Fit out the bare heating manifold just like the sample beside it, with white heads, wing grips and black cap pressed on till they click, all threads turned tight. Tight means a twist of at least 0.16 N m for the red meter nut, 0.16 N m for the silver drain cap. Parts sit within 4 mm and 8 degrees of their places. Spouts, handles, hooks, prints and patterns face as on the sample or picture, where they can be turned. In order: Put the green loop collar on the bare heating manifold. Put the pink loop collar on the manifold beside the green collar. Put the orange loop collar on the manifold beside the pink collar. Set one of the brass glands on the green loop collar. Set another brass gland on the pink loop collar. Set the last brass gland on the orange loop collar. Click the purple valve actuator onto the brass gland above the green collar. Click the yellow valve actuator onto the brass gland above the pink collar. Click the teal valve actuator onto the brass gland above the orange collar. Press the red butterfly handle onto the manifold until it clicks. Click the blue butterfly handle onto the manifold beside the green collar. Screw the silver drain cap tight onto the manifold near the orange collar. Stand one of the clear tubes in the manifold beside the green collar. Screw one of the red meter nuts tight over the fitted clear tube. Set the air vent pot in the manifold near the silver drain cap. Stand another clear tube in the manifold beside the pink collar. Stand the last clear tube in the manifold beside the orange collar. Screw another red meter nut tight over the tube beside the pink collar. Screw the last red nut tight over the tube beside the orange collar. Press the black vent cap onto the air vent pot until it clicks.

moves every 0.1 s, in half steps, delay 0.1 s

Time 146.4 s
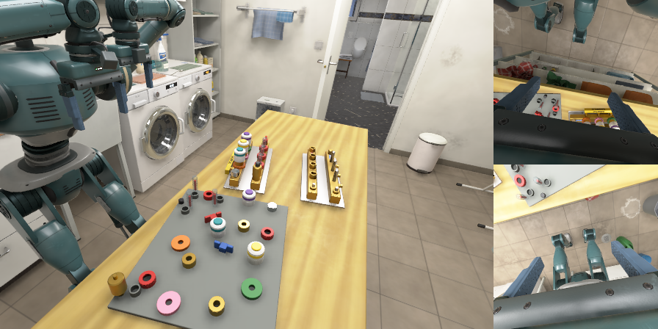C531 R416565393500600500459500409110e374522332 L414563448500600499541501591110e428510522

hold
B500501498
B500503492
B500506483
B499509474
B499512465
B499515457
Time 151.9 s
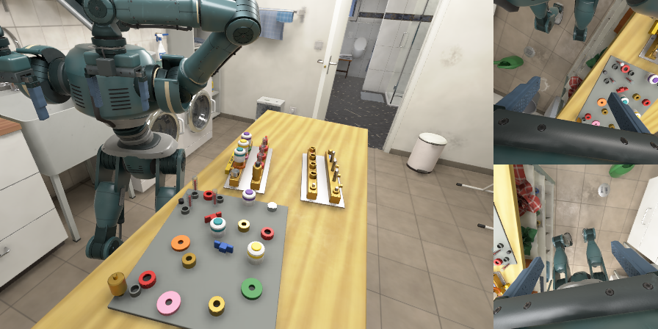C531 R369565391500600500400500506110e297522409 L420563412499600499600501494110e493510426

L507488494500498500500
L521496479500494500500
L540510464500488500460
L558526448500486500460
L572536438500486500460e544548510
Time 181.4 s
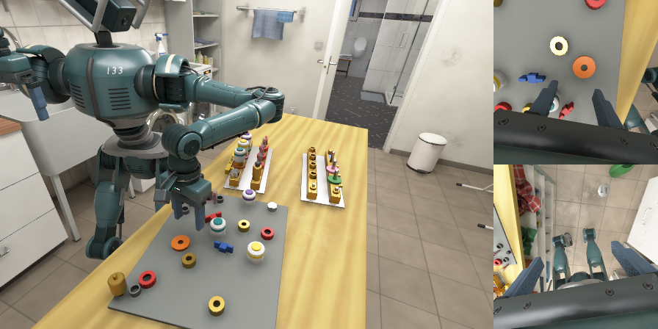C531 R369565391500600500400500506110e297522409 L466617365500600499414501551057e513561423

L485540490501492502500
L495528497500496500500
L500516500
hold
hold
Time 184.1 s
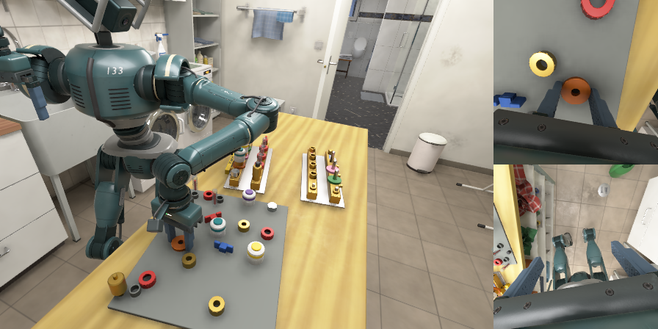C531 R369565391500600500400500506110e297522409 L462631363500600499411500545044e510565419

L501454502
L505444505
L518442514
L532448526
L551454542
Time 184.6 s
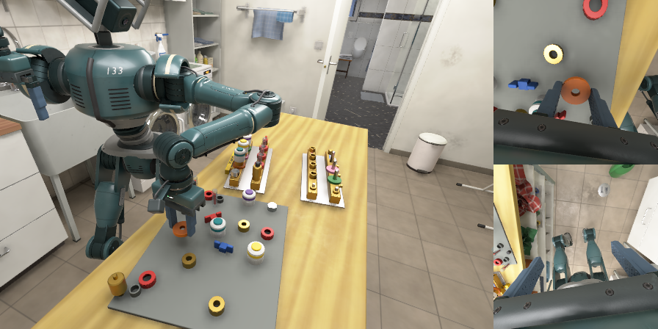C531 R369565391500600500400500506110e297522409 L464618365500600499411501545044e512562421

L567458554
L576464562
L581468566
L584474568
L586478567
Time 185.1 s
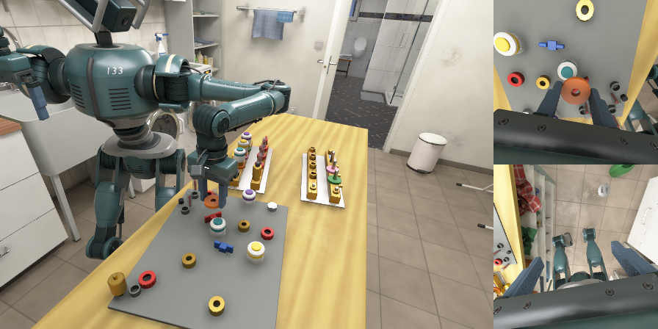C531 R369565391500600500400500506110e297522409 L483608380500600498411501546044e521560442

L584482570
L584484570
Re502500499 L586486569e498510594
L586488569501500502500e492514588
L586490569e487510580
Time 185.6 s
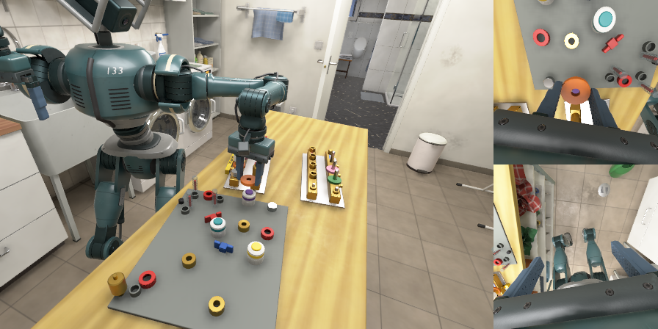C531 R369565391500600500400500506110e297522409 L505604398500600498411501546044e523560468

L586492569e484506575
L586492569e482506568
L586494569e481496564
L587496571e480484560
L587496571e479490552
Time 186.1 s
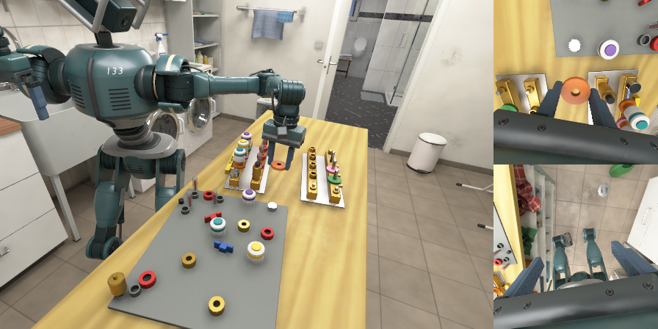C531 R369565391500600500400500506110e297522409 L528602416499600499411500546044e519562488

L586498569e482494540
L584500570e481482536
L585500572e483474530
L587500571e489486520
L586502569e494498510
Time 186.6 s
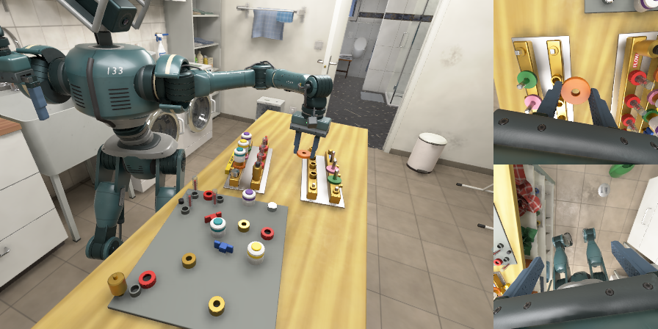C531 R369565391500600500400500506110e297522409 L550602435499600499411500546044e514557499

L586506569e497500505
L586508569
L584510568
L579514565
L573516560501500498500
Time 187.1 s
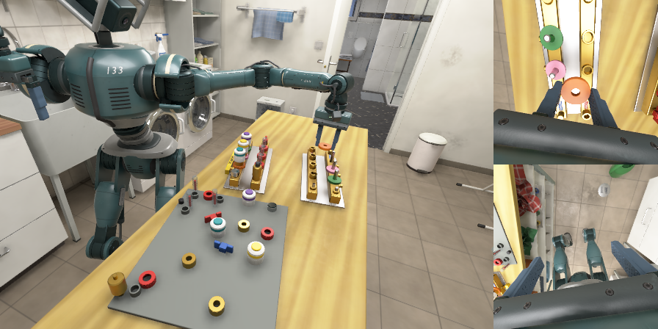C531 R369565391500600500400500506110e297522409 L573604453499600498411500545044e514557499

L560520550
L543524534
L523526516
L509522504e501512496
L502512499e500514500
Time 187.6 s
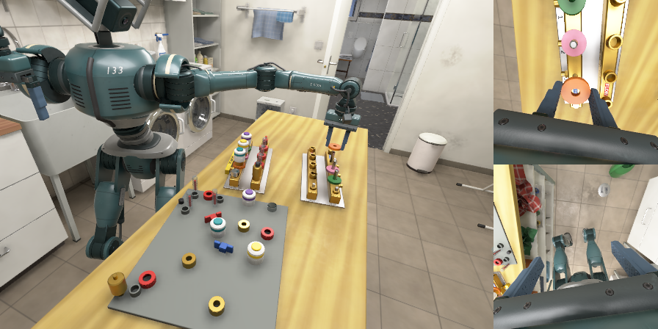C531 R369565391500600500400500506110e297522409 L584609463500600499411501545044e516557494

Le498504501
hold
hold
L499504498
L499510498
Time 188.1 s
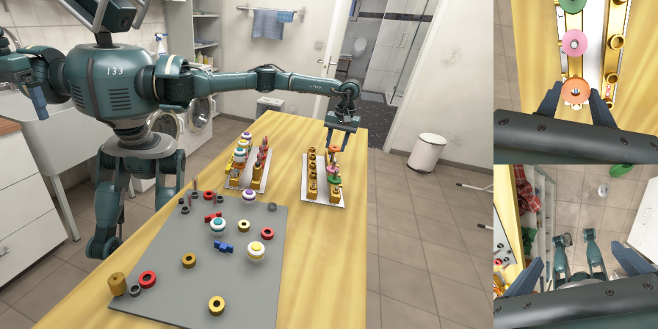C531 R369565391500600500400500506110e297522409 L584610463500600499411501545044e516559494

L499512498
L499514498
L500516500
L500520500
L500528500
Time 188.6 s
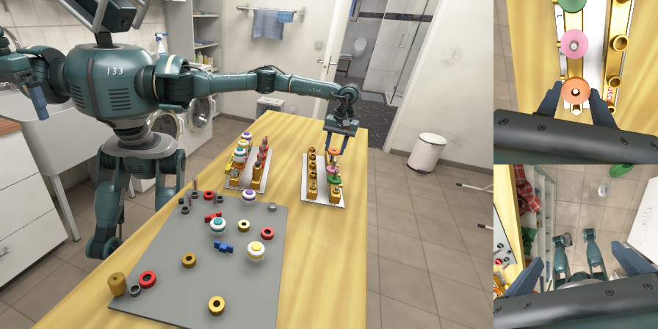C531 R369565391500600500400500506110e297522409 L584614462500600499411501545044e516560494

L500534500
L502534499
L500530500
L500522500
L500514500e498512501
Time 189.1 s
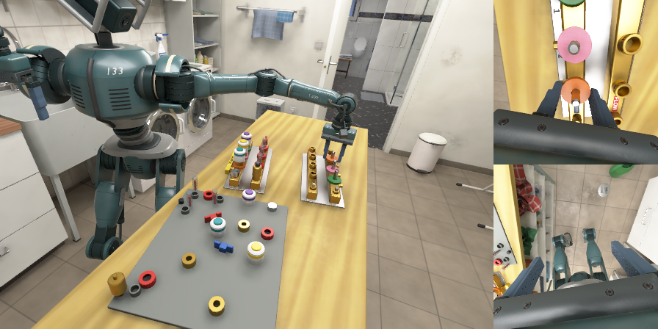C531 R369565391500600500400500506110e297522409 L584622462500600499411501545044e516562494

L500508500
hold
hold
hold
L500500500500500500513
hold
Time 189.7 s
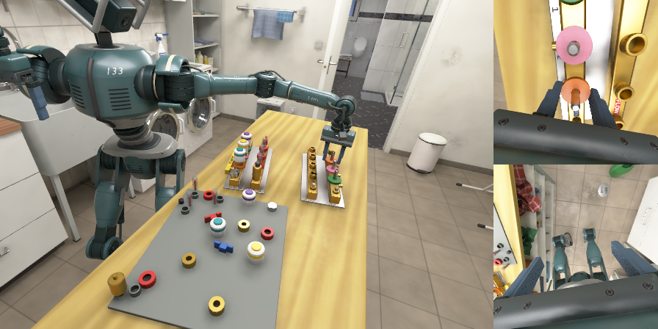C531 R369565391500600500400500506110e297522409 L584624462500600499411501545044e516563494

hold
hold
hold
hold
L500486500
L500472500
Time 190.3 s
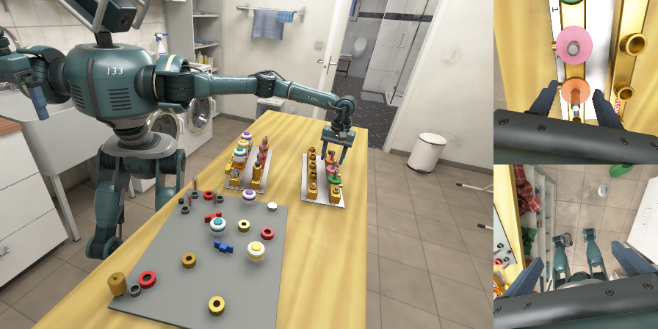C531 R369565391500600500400500506110e297522409 L584624462500600499411501545057e516563494

L500454500
L499442498
L493446491
L486458479
L469474457e496496507
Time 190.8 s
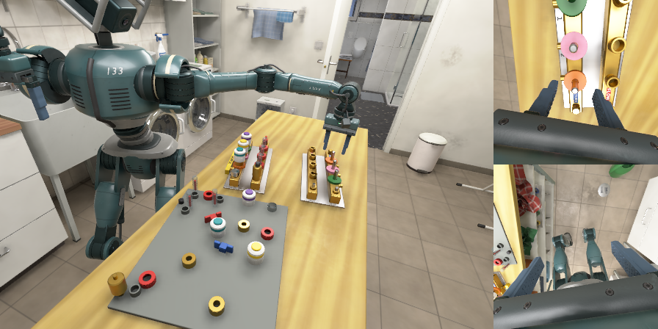C531 R369565391500600500400500506110e297522409 L583611461500600499411501545057e516559494

L454484432500500500486e499504504
L443490416
L439494409
L435500408
L436500406
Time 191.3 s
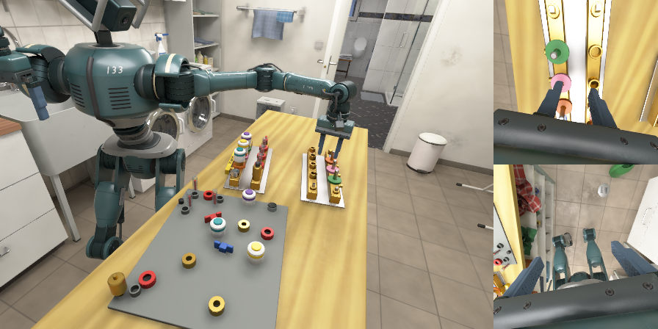C531 R369565391500600500400500506110e297522409 L570608442501600499411501545043e516558494

L436502408e515508467
L436504408
L436504408
L436504408
L435506408
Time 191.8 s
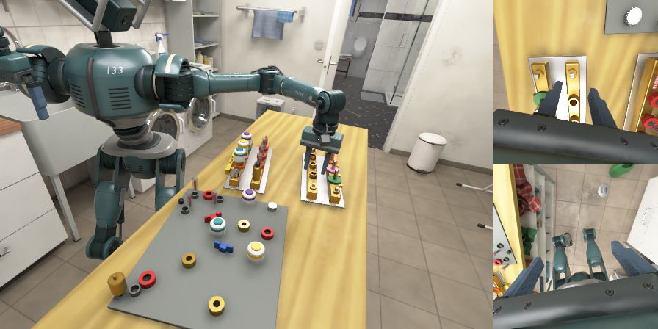C531 R369565391500600500400500506110e297522409 L553608418501600499411501545043e519558486

L435506408
L436508408
L436508408
L437508410
L437508410
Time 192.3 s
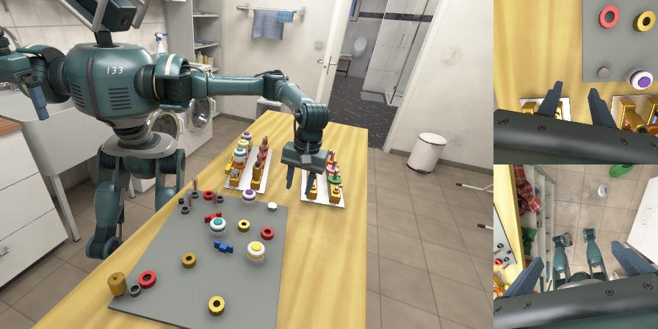C531 R369565391500600500400500506110e297522409 L536610393500600499411501545043e523558469

L437510410
L436510408
L436510408
L436510408
L437512410
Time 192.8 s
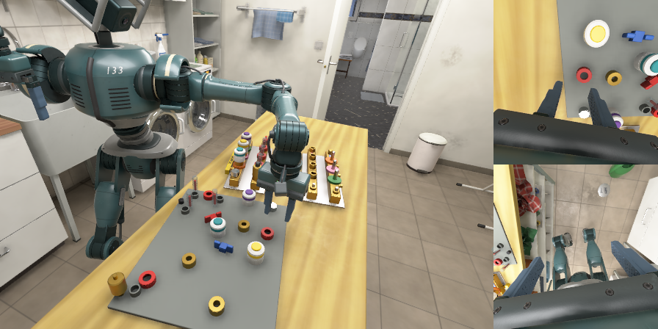C531 R369565391500600500400500506110e297522409 L520612370500600499411500545043e522560447

L435512410e470502409
L435512408e461502407
L436512408e454504409
L437516410e447504409
L437514410e437502410
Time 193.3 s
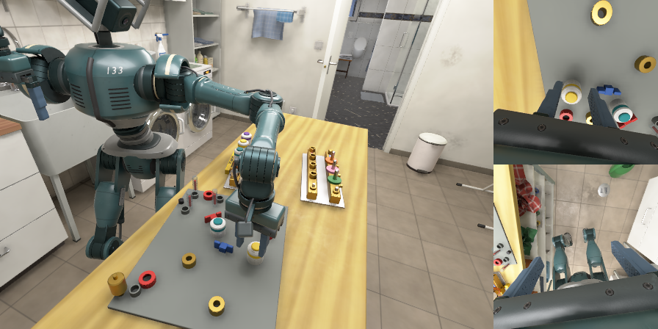C531 R369565391500600500400500506110e297522409 L503616346499600499411500545043e513562422

L441514415
L445516422
L457520437
L469520455
L483520478
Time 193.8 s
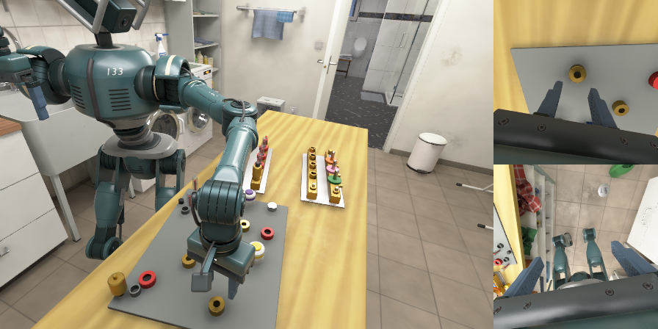C531 R369565391500600500400500506110e297522409 L489620326499600500411499545043e495564402

L493518491
L502512499
hold
hold
hold
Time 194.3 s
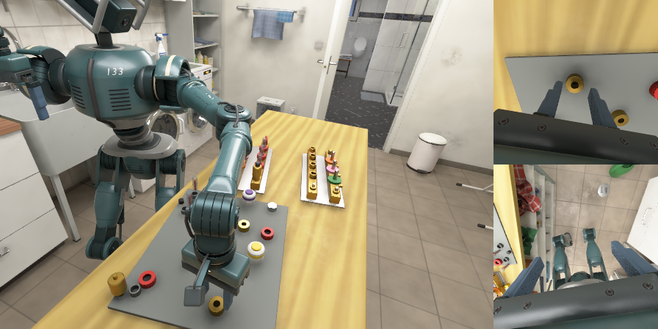C531 R369565391500600500400500506110e297522409 L488623324499600499411500545043e491565399

L501506498
L503514497
L502526499
L500532500
L500526500
L500516500
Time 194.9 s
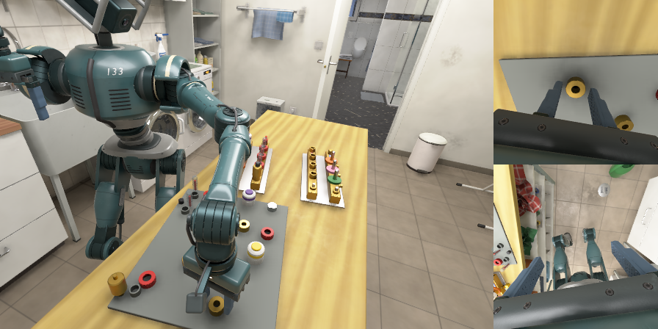C531 R369565391500600500400500506110e297522409 L488628324499600499411500545043e490567399

L500508500
hold
hold
L500500500500500500460
L500500500500500500460
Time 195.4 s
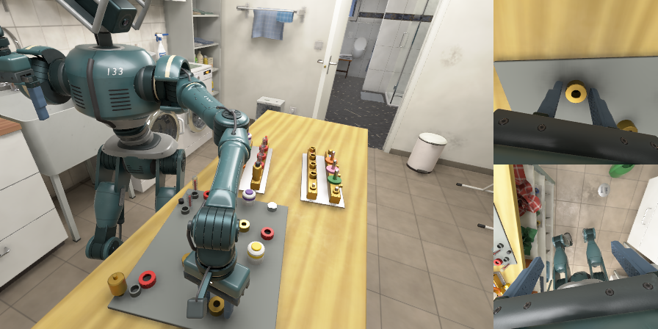C531 R369565391500600500400500506110e297522409 L488630323499600499411500545043e490568398

L500500500500500500462
hold
hold
hold
L500488500
L500474500
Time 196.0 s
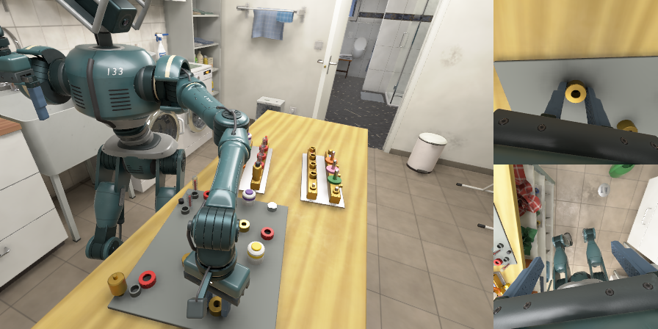C531 R369565391500600500400500506110e297522409 L488630324499600499411500545031e490568398

L501458502
L506452507
L521454523
L537462543
L553468564
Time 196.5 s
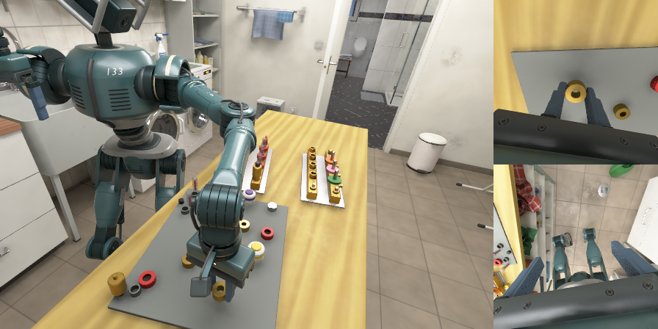C531 R369565391500600500400500506110e297522409 L491620327500600499411500545031e494564401

L564472578
L570476584
L572480584
L572482584
L572482584
